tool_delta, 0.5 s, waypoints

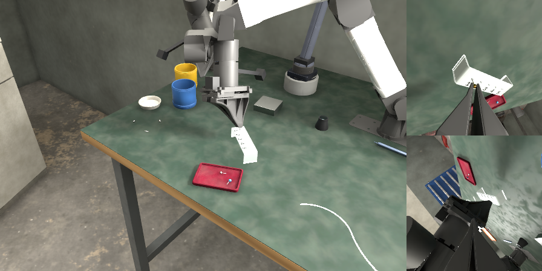R -10 385 810, 27 47 -84, 21 82 53, 0. L 81 467 705, -1 91 -41, 59 -33 -74, 5. Camera 518, -1 58 81, 100 1 0

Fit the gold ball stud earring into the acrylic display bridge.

R500500501500500501500 L501500502501500500499
